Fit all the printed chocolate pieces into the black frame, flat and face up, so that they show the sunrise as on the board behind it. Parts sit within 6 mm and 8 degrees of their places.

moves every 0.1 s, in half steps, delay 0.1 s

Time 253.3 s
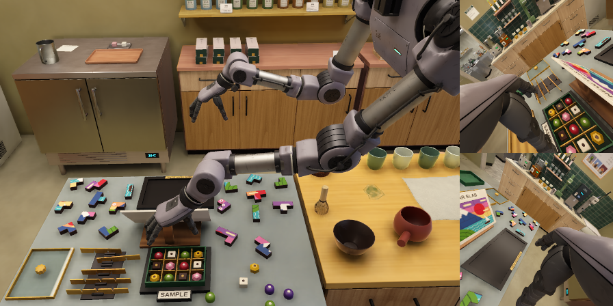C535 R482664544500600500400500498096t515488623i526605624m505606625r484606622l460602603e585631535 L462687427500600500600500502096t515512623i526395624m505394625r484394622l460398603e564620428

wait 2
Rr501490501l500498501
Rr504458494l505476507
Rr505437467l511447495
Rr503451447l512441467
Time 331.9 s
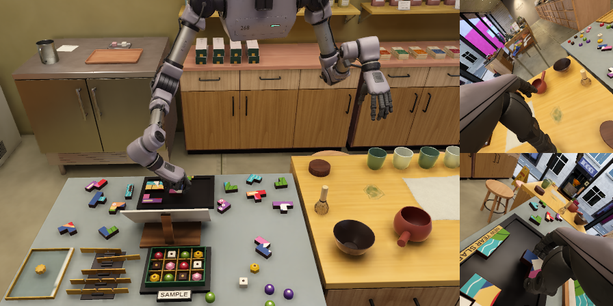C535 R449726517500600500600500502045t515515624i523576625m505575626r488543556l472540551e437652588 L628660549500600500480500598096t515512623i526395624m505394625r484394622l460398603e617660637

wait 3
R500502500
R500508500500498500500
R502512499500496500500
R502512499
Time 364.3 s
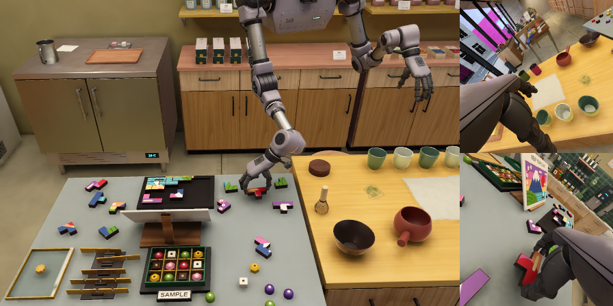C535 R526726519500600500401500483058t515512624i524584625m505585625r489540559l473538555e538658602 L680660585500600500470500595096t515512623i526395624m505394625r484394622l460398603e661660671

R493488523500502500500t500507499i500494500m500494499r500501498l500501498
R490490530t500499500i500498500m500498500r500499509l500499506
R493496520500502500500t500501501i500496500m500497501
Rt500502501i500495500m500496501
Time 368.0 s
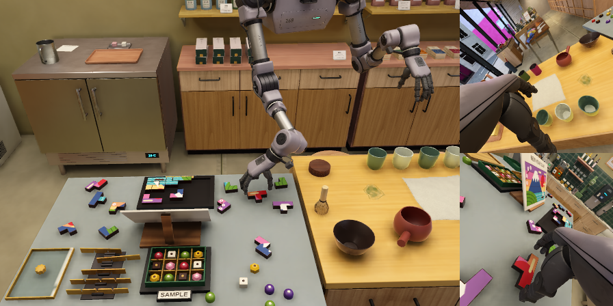C535 R527727518500600500401500485081t515499625i525594625m505595625r489540566l473538559e538658600 L680660585500600500470500595096t515512623i526395624m505394625r484394622l460398603e661660671

R498520501
R500520500500502500500
R500518500
R500514500
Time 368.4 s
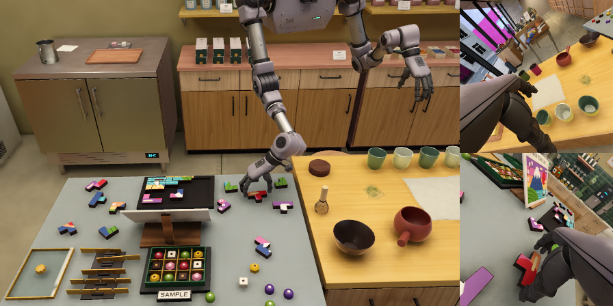C535 R526731518500600500401500486081t515499625i525594625m505595625r489540566l473538559e539657598 L680660585500600500470500595096t515512623i526395624m505394625r484394622l460398603e661660671

hold
hold
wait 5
Rt500501500i500496500m500497500
Rt500503500i500495500m500495500
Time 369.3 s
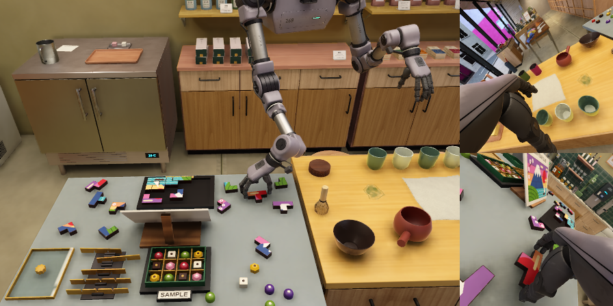C535 R526732518500600500401500486080t515499625i525593625m505594625r489540566l473538559e539657598 L680660585500600500470500595096t515512623i526395624m505394625r484394622l460398603e661660671

Ri500495500
Rt500502500i500495500m500495500
Rt500502500i500495500m500495500
Rt500498500i500500501m500495500
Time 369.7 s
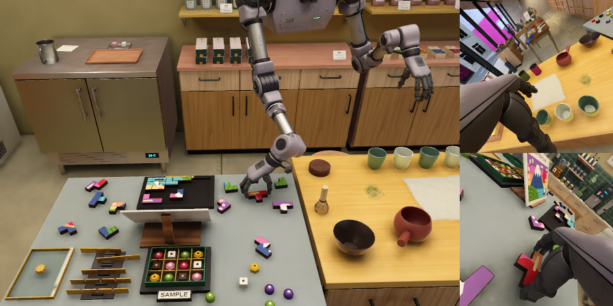C535 R526732518500600500401500486072t515501625i524588625m505588626r489540566l473538559e539657598 L680660585500600500470500595096t515512623i526395624m505394625r484394622l460398603e661660671

Rt500502500i500499500m500500499
R501500502t501508501i500497500m500499500r500500498l500500498
Rt501511501i500495500m500498500r500500497
Rm500496500r500500497l500500497
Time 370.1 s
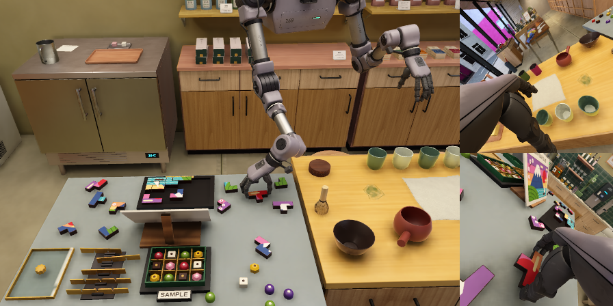C535 R527732519500600500401500486071t515502625i524588626m505588625r489540565l473538558e539657598 L680660585500600500470500595096t515512623i526395624m505394625r484394622l460398603e661660671

R500498500t500508500r500500497
R500490500i500495500r500500497l500500498
R500480500r500500497l500500498
R500470500r500500497l500500498
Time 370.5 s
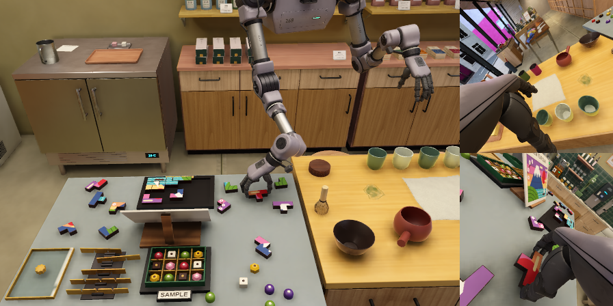C535 R527730518500600500401500485071t515502625i524587626m505588625r489540561l473538555e539657599 L680660585500600500470500595096t515512623i526395624m505394625r484394622l460398603e661660671

R500470500
R500476500r500501497l500501498
R496484508
R491486522
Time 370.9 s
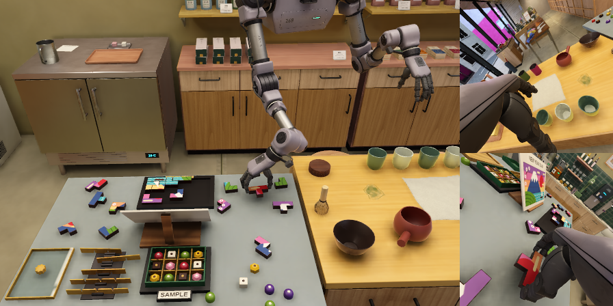C535 R526725519500600500401500486071t515502625i524587626m505588625r488541557l473538553e538658601 L680660584500600500470500595096t515512623i526395624m505394625r484394622l460398603e661660671

R484490542501502502500r500501499l500501499
R481494560501506502500
R476498571500506500500
R474500578500506500500r500501499l500501499
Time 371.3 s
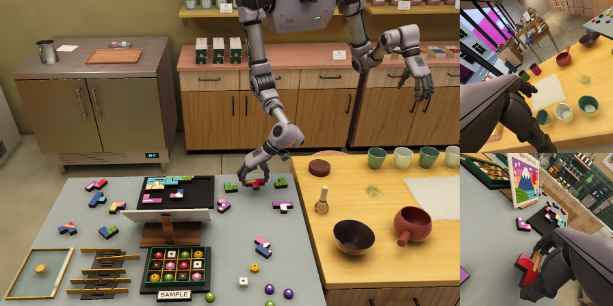C535 R523723530500600500401500488071t515502625i524587626m505588625r488542556l472539552e535663613 L680660584500600500470500595096t515512623i526395624m505394625r484394622l460398603e661660671

R477502568500504500500
R484502548500504500500
R489500526
R496498511
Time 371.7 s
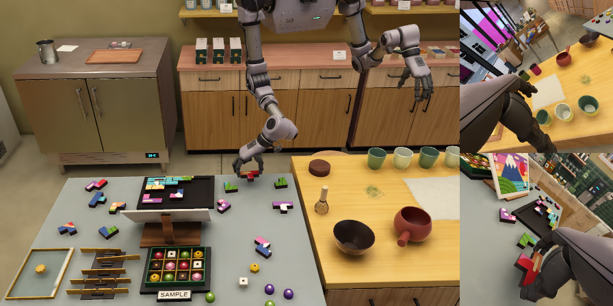C535 R519724541500600500400500491071t515502625i524587626m505588625r488543555l472540551e532665623 L680660585500600500470500595096t515512623i526395624m505394625r484394622l460398603e661660671

hold
R500500500
hold
B500498500
B500491501
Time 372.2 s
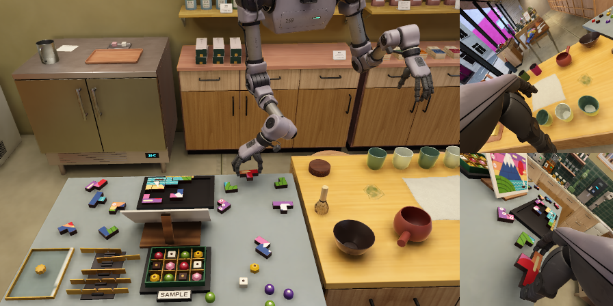C535 R519724541500600500400500491071t515502625i524587626m505588625r488543555l472540551e532665624 L680660585500600500470500595096t515512623i526395624m505394625r484394622l460398603e660660671

B500481503
B500469505
B500459506
B500451507
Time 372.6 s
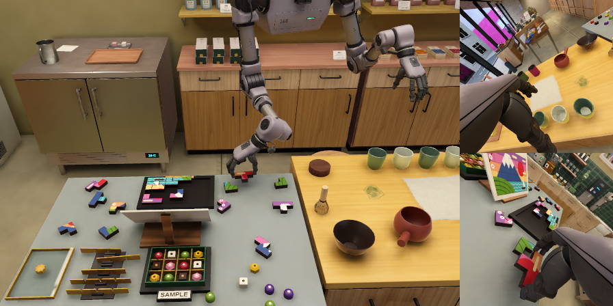C535 R510724537500600500401500490071t515502625i524587626m505588625r488543555l472540551e522665620 L670659583500600500469500595096t515512623i526395624m505394625r484394622l460398603e650660669

B500444509
B501438510
B501433510
B501429510
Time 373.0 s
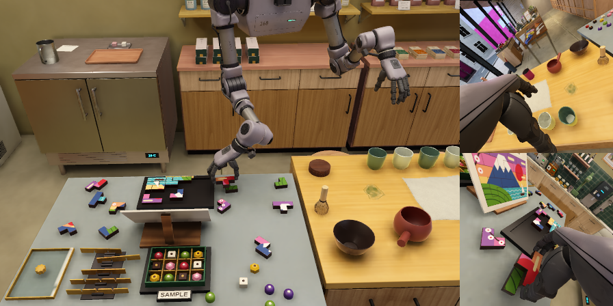C535 R489724528500600500401500487071t515502625i524587626m505588625r488543555l472540551e499665611 L649660577500600500466500594096t515512623i526395624m505394625r484394622l460398603e626660663

B501428511
B501429511
B500429511
B500434510
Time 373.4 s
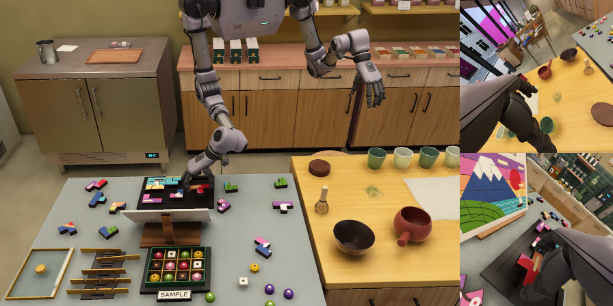C535 R465724516500600500401500484071t515502625i524587626m505588625r488543555l472540551e473665599 L623660570500600500464500593096t515512623i526395624m505394625r484394622l460398603e598660656

B500437510
B501444509
B501451507
B500461506
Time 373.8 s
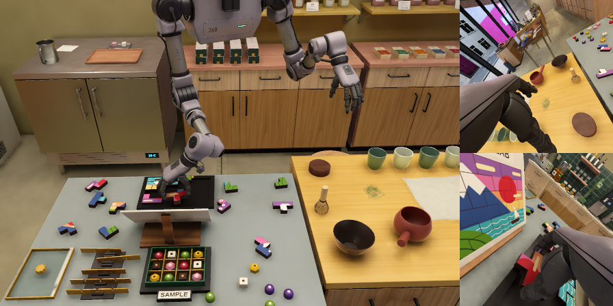C535 R446723506500600500402500482071t515502625i524587626m505588625r488543555l472540551e452665590 L602660564500600500461500592096t515512623i526395624m505394625r484394622l460398603e575660649

B500471504
B500482503
B500491501
hold
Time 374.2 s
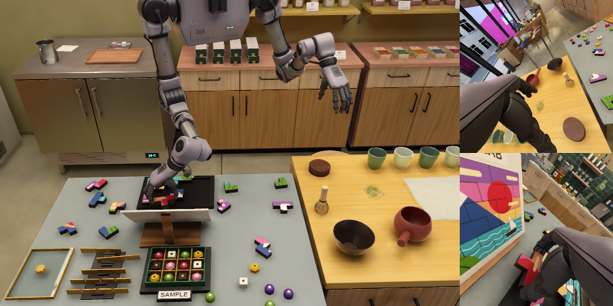C535 R439723502500600500402500481071t515502625i524587626m505588625r488543555l472540551e444665586 L595660562500600500460500592096t515512623i526395624m505394625r484394622l460398603e567660646

hold
hold
hold
hold
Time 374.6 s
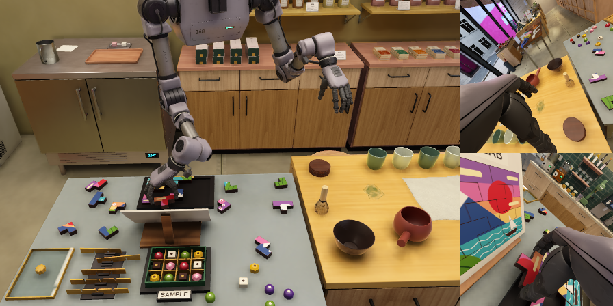C535 R439724502500600500402500481071t515502625i524587626m505588625r488543555l472540551e444665586 L595660562500600500460500592096t515512623i526395624m505394625r484394622l460398603e567660646

hold
R489500518500506500500
R473500541500512500500
R454502568500518500500
R445502580500522500500
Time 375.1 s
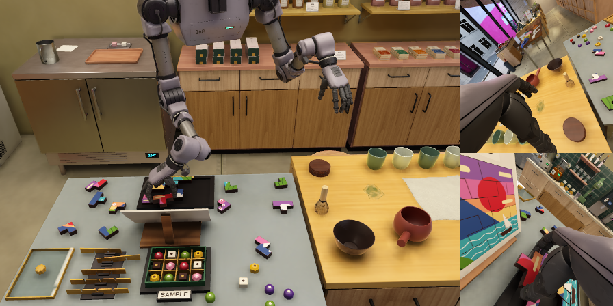C535 R436724508500600500401500486071t515502625i524587626m505588625r488543555l472540551e440666592 L595660562500600500460500592096t515512623i526395624m505394625r484394622l460398603e567660646

R455506570500520500500
R469512549500514500500
R484510522
hold
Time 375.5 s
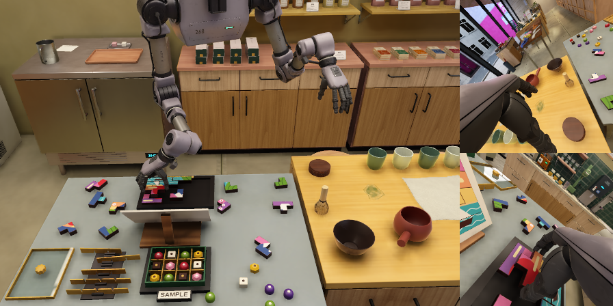C535 R427725520500600499400500498071t515502625i524587626m505588625r488543555l472540551e434666600 L595660562500600500460500592096t515512623i526395624m505394625r484394622l460398603e567660646

hold
hold
hold
hold
hold
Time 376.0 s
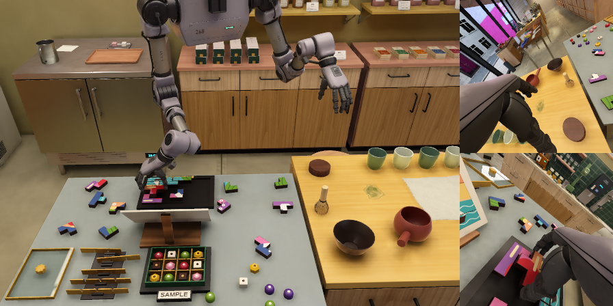C535 R427725520500600499400500498071t515502625i524587626m505588625r488543555l472540551e434666600 L595660562500600500460500592096t515512623i526395624m505394625r484394622l460398603e567660646

R500500500502502499500t502508501
R498500501
R497500500501502502500
R497504500
R500506500
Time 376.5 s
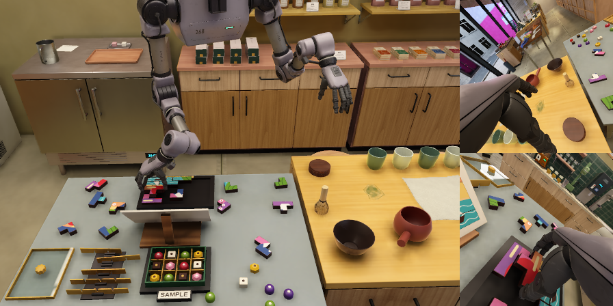C535 R427726520500600500400500499071t516502625i524587626m505588625r488543555l472540551e434666599 L595660562500600500460500592096t515512623i526395624m505394625r484394622l460398603e567660646

R500506500t499508500
R500506500
R500510500
R498512501
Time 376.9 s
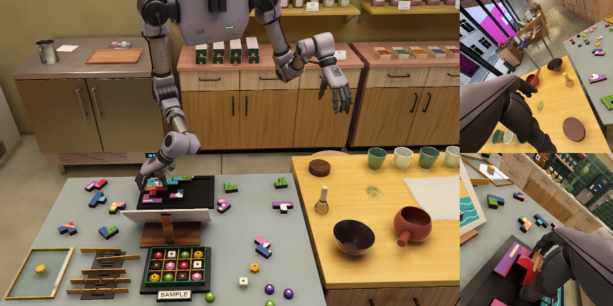C535 R427727520500600500400500500071t515502625i524587626m505588625r488543555l472540551e434666599 L595660562500600500460500592096t515512623i526395624m505394625r484394622l460398603e567660646

R498512501
R498510501
R500508500
hold
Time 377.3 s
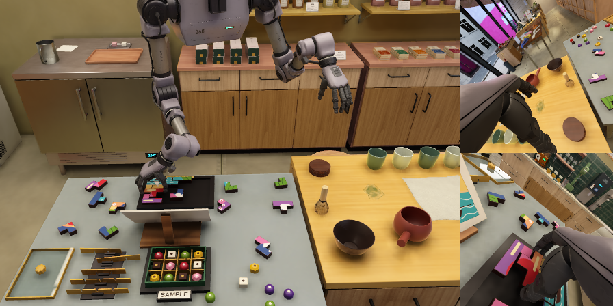C535 R426729521500600500400500500071t515502624i524587626m505588625r488543555l472540551e434666599 L595660562500600500460500592096t515512623i526395624m505394625r484394622l460398603e567660646

R500502500
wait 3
Rt501504501i500498500m500498500
R500502500t499500500i500499500m500499500
Rt500499500i500501500m500501500
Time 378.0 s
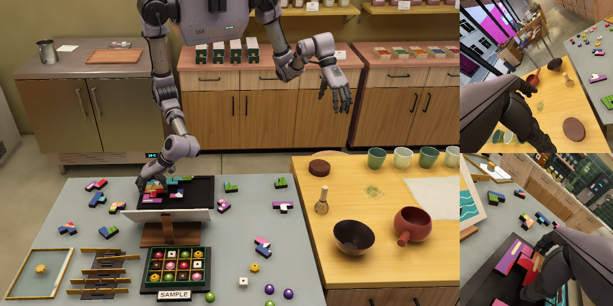C535 R426730521500600500400500499072t515501625i524587626m505588625r488543555l472540551e434666599 L595660562500600500460500592096t515512623i526395624m505394625r484394622l460398603e567660646

hold
Ri500502500m500502500
Rt500499500m500502500
R500496500t500498500i500502500m500502500
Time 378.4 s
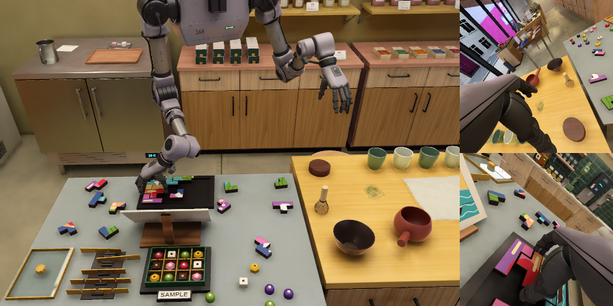C535 R426730521500600500400500500075t514499624i524589626m505590625r488543555l472540551e434666599 L595660562500600500460500592096t515512623i526395624m505394625r484394622l460398603e567660646

R500492500i500502500m500502500r500500501l500500501
R500484500t501500500i500504500m500503500r500499505l500499504
R500478500t501502500m500503500l500499504
R500484500r500499505l500499505
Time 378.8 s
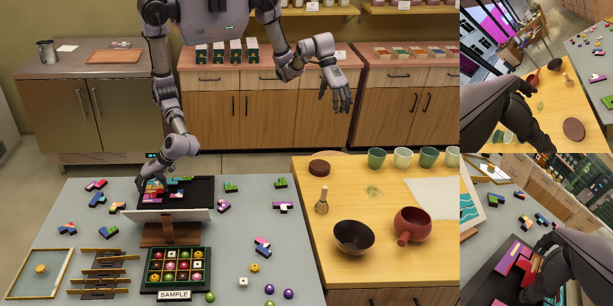C535 R426727521500600500400500499079t515499624i525593626m505593625r488542560l473539554e434666599 L595660562500600500460500592096t515512623i526395624m505394625r484394622l460398603e567660646

R500494500t500501500r500499505l500499504
Rr500499505l500499504
Rl500499502
R496498501t500501500i500499500m500498500
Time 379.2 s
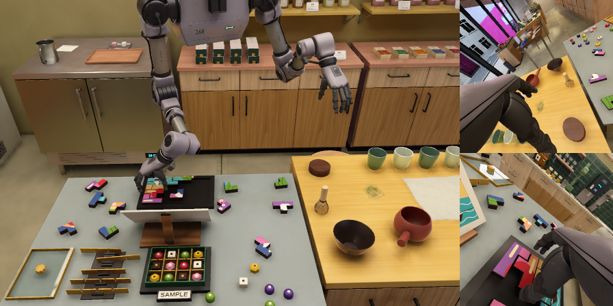C535 R426726521500600500400500499079t515500624i525593626m505594625r489540565l473538559e434666599 L595660562500600500460500592096t515512623i526395624m505394625r484394622l460398603e567660646

R481494505499504498500t500505500i500496500m500495500
R457490510499510498500t500508500i499492500m500492500
R429490516500516500500t500510500i499490500m500495500
R410496521500520500500t500504500i500496500m500495500
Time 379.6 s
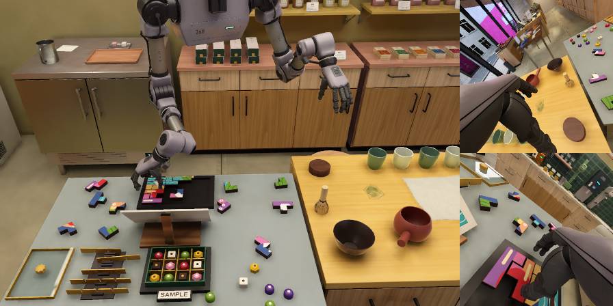C535 R419725522500600500400500506063t515508624i524585626m505587625r489540566l473538559e427666600 L595660562500600500460500592096t515512623i526395624m505394625r484394622l460398603e567660646

R400498524500522500500t500504500i500497500m500495500
R400500524500522500500m500498500
R399500522501524502500t500507500i500496500m500497500r500500498l500500499
R400500524501524502500t500501500i500499500m500499500r500500501l500500501
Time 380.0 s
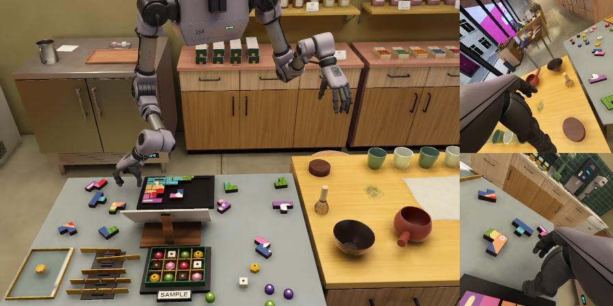C535 R398725527500600500402500521055t515512625i524582626m505583626r489540565l473538559e407662601 L595660562500600500460500592096t515512623i526395624m505394625r484394622l460398603e567660646

R400498524500522500500l500500501
R400498524500522500500
R397500523502522499500
R403502521502522499500
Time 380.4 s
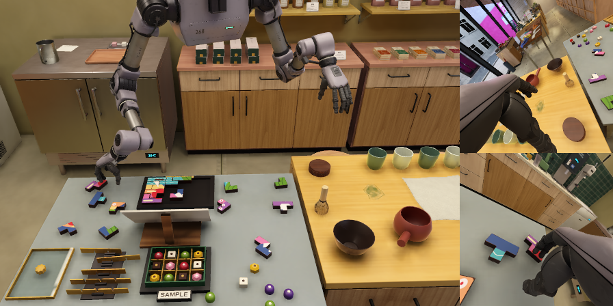C535 R378725532500600500407500537055t515512624i524582626m505582626r489540566l473538560e387653600 L595660562500600500460500592096t515512623i526395624m505394625r484394622l460398603e567660646

R423508518500518500500
R448514514501512502500
R476512508
R491506502500502500500
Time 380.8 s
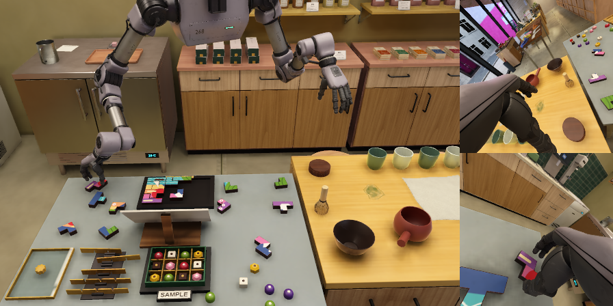C535 R366727535500600500411500545055t515512624i524582626m505582626r489540566l473538560e378647598 L595660562500600500460500592096t515512623i526395624m505394625r484394622l460398603e567660646

hold
hold
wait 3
R503500500
hold
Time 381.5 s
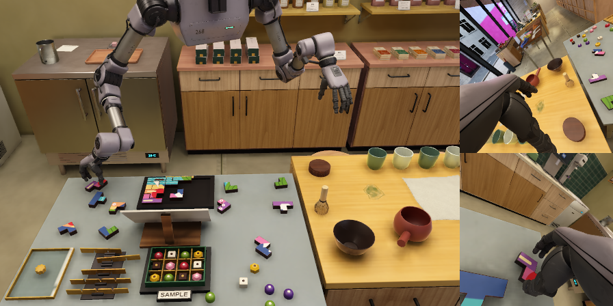C535 R366727535500600500411500546055t515512624i524582626m505582626r489540566l473538560e378647598 L595660562500600500460500592096t515512623i526395624m505394625r484394622l460398603e567660646

hold
hold
R500506500
R500512500
R500518500
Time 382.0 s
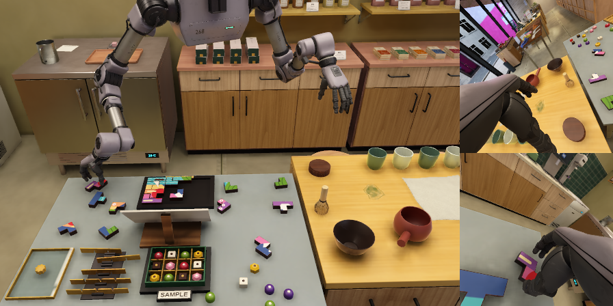C535 R366728535500600500411500546055t515512624i524582626m505582626r489540566l473538560e379648598 L595660562500600500460500592096t515512623i526395624m505394625r484394622l460398603e567660646

R500520500
R500520500
R500514500
R500508500
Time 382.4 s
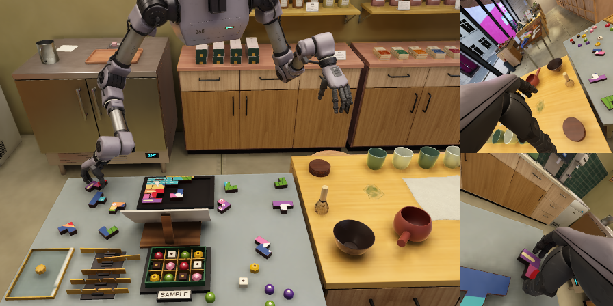C535 R366732534500600500411500546055t515512624i524582626m505582626r489540566l473538560e382650598 L595660562500600500460500592096t515512623i526395624m505394625r484394622l460398603e567660646

hold
hold
hold
Rt500503500i500497500m500496500
Rt500505500i500495500m500495500
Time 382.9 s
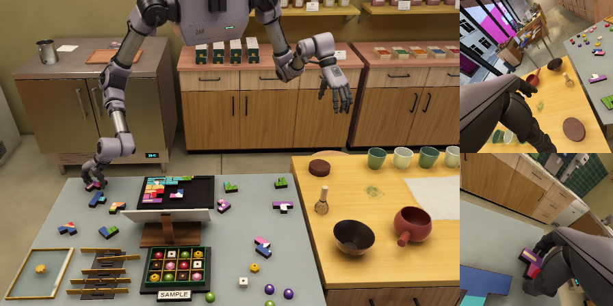C535 R366732534500600500411500546054t515512624i524581626m505581626r489540566l473538560e383650598 L595660562500600500460500592096t515512623i526395624m505394625r484394622l460398603e567660646

Rm500495500
Rt500504500i500495500m500494500
Rt500499500i500499500m500499500
Rt500505499i500498499m500498499r500500499l500500499
Rt500510498i500497499m500497498r500500497l500500497
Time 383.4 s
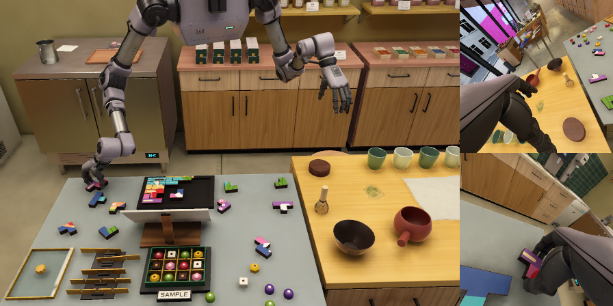C535 R366732535500600500411500546047t515514624i523577625m505577626r489540566l473538560e383650598 L595660562500600500460500592096t515512623i526395624m505394625r484394622l460398603e567660646

Rt500511499i500496500m500496499
R500496500i500495500m500495499r500500497l500500497
R500490500t501509499r500500497
R500480500r500500497l500500498
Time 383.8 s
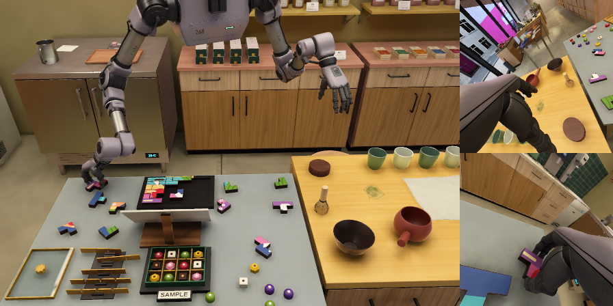C535 R366732534500600500411500545045t515516624i523577626m505577625r489541562l473538556e382650598 L595660562500600500460500592096t515512623i526395624m505394625r484394622l460398603e567660646

R498470501r500500497l500500498
R500466500
R499474498r500501497l500501498
R500484500500492500500
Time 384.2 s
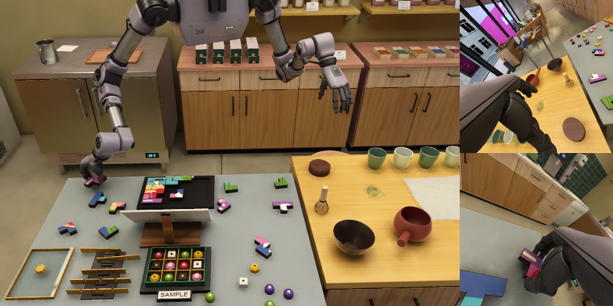C535 R366726535500600500411500545045t515516624i523577626m505577625r488541559l473538554e377646598 L595660562500600500460500592096t515512623i526395624m505394625r484394622l460398603e567660646

R500494500500478500500
R500500500500454500500r500501498l500501498
R500502500500428500500
R501500502500410500500
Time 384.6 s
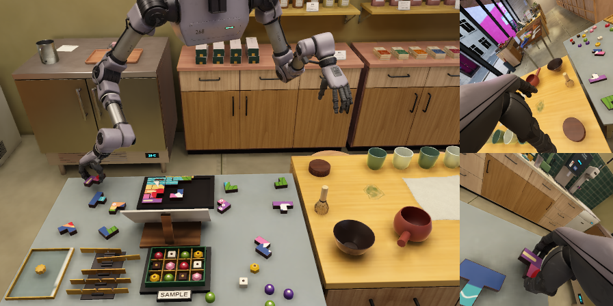C535 R366725534500600500402500517045t515516624i523577626m505577625r488542556l472539551e375644604 L595660562500600500460500592096t515512623i526395624m505394625r484394622l460398603e567660646

R500500503500404500500
R498498501500410500500
R500498500500418500500
R512496496497434500500
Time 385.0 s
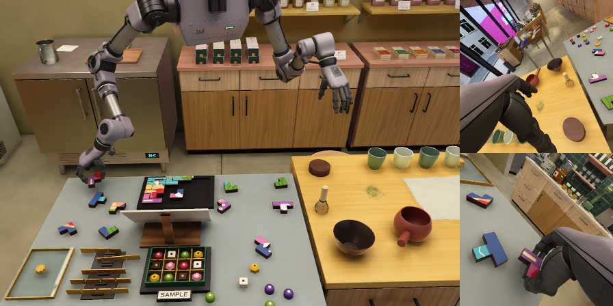C535 R366725535500600501410500456045t515516624i523577626m505577625r488542556l472540551e368635613 L595660562500600500460500592096t515512623i526395624m505394625r484394622l460398603e567660646

R532494489497448500500
R558492481499456498500
R585496473499460498500
R601498468499464498500
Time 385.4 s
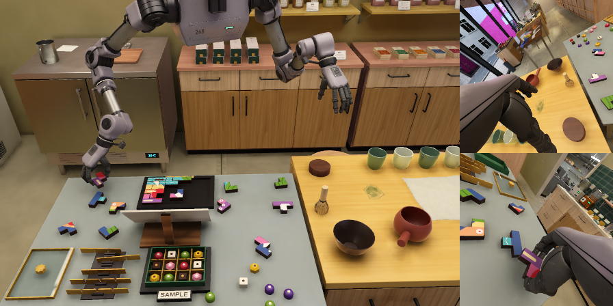C535 R376724531500600500430500429045t515516624i523577626m505577625r488542556l472540551e370635617 L595660562500600500460500592096t515512623i526395624m505394625r484394622l460398603e567660646

R609500467500464500500
R607500466500462500500
R603500467500462500500
R606500467499462498500
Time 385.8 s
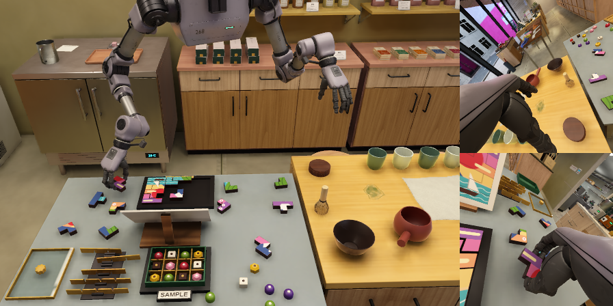C535 R398724524499600500451500413045t515516624i523577626m505577625r488542556l472540551e385648619 L595660562500600500460500592096t515512623i526395624m505394625r484394622l460398603e567660646

R606500467499462498500
R604500468502462499500
R607500466502460499500
R607500466500462500500
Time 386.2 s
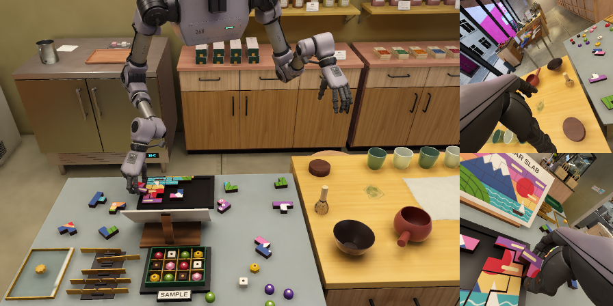C535 R420724518500600500476500403045t515516624i523577626m505577625r488542556l472540551e403658618 L595660562500600500460500592096t515512623i526395624m505394625r484394622l460398603e567660646

R603500467500462500500
R591502471499466498500
R569508478499474498500
R537512489500486500500
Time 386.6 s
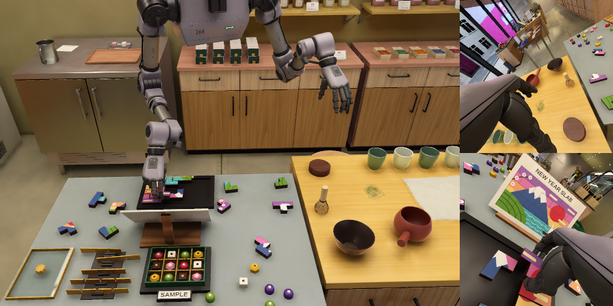C535 R439724512500600500499500400045t515516624i523577626m505577625r488542556l472540551e418663614 L595659562500600500460500592096t515512623i526395624m505394625r484394622l460398603e567660646

R516508495
hold
hold
hold
hold
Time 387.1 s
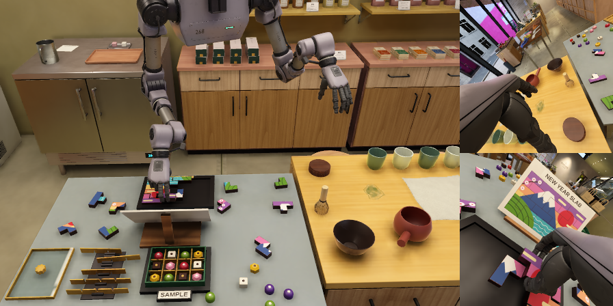C535 R441725511500600500501500400045t515516624i523577626m505577625r488542556l472540551e420664613 L595660562500600500460500592096t515512623i526395624m505394625r484394622l460398603e567660646

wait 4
R498500501502498499500
R497502502500498497500
R496504501
hold
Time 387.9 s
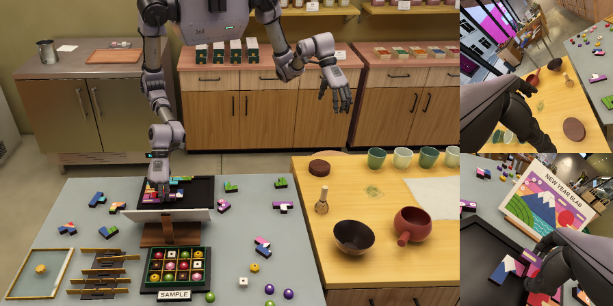C535 R440726512501600500502500400045t515516624i523577626m505577625r488542556l472540551e419664613 L595660562500600500460500592096t515512623i526395624m505394625r484394622l460398603e567660646

R500504500
hold
R500504500
R500504500
